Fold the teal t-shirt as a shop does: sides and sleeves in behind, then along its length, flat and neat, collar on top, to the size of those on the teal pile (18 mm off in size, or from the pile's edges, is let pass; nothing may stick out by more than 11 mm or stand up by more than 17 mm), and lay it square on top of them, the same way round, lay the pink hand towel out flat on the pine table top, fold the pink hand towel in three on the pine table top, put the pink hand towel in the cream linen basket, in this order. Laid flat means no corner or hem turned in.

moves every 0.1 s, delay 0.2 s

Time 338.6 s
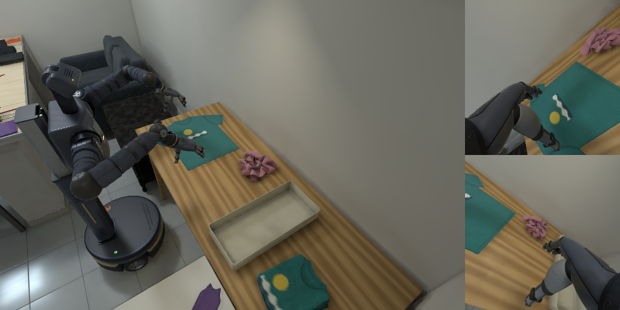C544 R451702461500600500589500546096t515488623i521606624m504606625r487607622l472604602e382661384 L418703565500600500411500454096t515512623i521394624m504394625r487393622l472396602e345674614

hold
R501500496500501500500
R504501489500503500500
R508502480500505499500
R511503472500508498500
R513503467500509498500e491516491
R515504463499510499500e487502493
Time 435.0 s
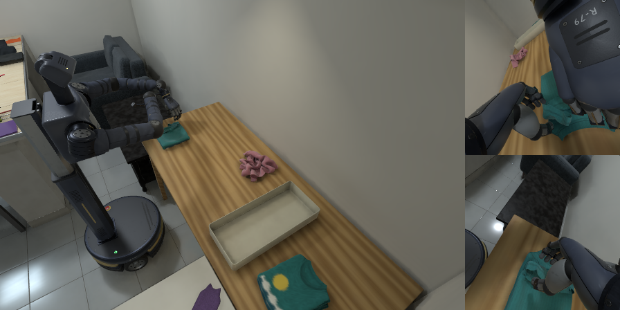C544 R373751588513595471465531588042t515518624i521575625m504575625r488576622l472577609e402697506 L399751607502600496431505572042t516481624i521425625m504425625r487424622l472423610e305700629

L500499499501500500500
R500500500
hold
R500499499
R501499497501502500500
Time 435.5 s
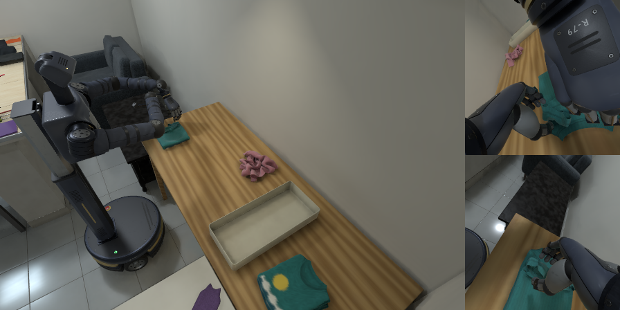C544 R374751586512595471464531588042t515518624i521575625m504575625r488576622l472577609e404696505 L399750606500600500432500574042t516481624i521425625m504425625r487424622l472423610e307699629

R504498495503504501500
R506497492504507501500
R508496490505509501500
R508495489507511501500
R509495488507512501500
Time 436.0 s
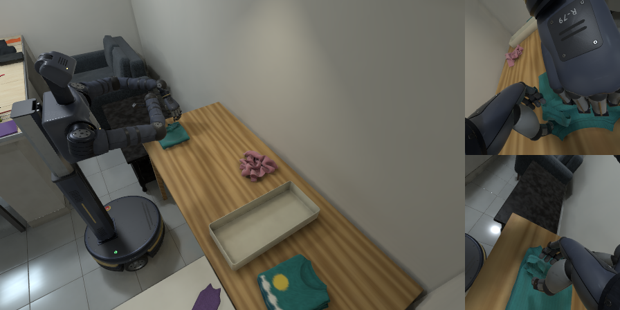C544 R376749584509596475471527592042t515518624i521575625m504575625r488576622l472577609e407697501 L399750606500600500432500574042t516481624i521425625m504425625r487424622l472423610e307699629

R510496487507512501500
R510497488508512501500
R509497489508512501500
R509497490507512501500
R509498491507512501500
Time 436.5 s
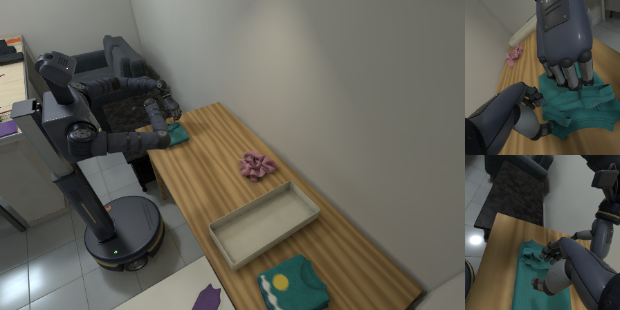C544 R381747578503599488493512599042t515518624i521575625m504575625r488576622l472577609e414699488 L399750606500600500432500574042t516481624i521425625m504425625r487424622l472423610e307699629

R509499491507512501500
R508499491507512500500
R508499492506512498500e502505487
R508501493506512497500e501505490
R508501494506512496500
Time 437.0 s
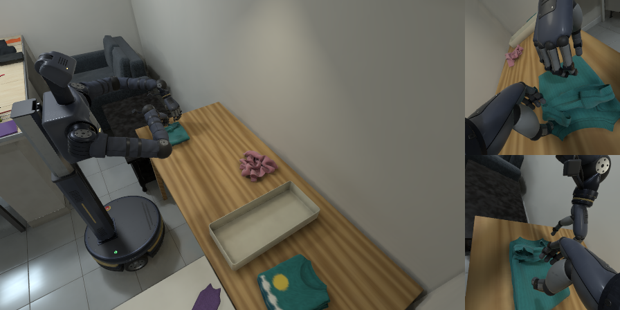C544 R386746574501600502516498599042t515518624i521575625m504575625r488576622l472577609e417704477 L399750605500600500432500574042t516481624i521425625m504425625r487424622l472423610e307699629

R508501494506512496500
R508501494506512496500
R508501493506513496500
R508501494506513496500
R509501495505512495500
